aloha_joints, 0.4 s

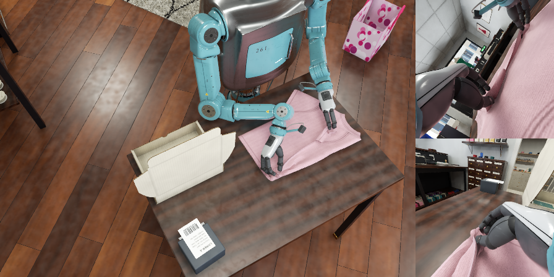R joints 26 11 -45 102 -34 -106 126, 507 -180 28, 58 0 -82, 11 -99 9, 17, tips 15 30 124, 21 63 125, 4 62 125. L joints -6 21 -29 124 -21 -37 19, 442 119 32, 59 0 -81, -74 42 -53, 16, tips 15 -31 125, 21 -62 126, 4 -62 126. Torso joints 295. Base. Camera 969 -683 1334, -46 23 -86, 47 88 -2
[-0.099, 0.359, -0.498, 2.165, -0.375, -0.639, 0.332, 0.17, 0.015, -0.031, 0.125, 0.021, -0.062, 0.126, 0.004, -0.062, 0.126, 0.453, 0.187, -0.782, 1.779, -0.597, -1.842, 2.198, 0.18, 0.015, 0.030, 0.124, 0.021, 0.063, 0.125, 0.004, 0.062, 0.125, 0.295, 0.000, 0.000, 0.000]

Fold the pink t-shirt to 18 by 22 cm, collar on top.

[-0.106, 0.361, -0.497, 2.173, -0.376, -0.640, 0.332, 0.25, 0.015, -0.026, 0.125, 0.021, -0.068, 0.126, 0.004, -0.067, 0.125, 0.446, 0.196, -0.777, 1.784, -0.594, -1.835, 2.199, 0.28, 0.015, 0.025, 0.124, 0.021, 0.068, 0.125, 0.004, 0.069, 0.125, 0.295, 0.000, 0.000, 0.000]
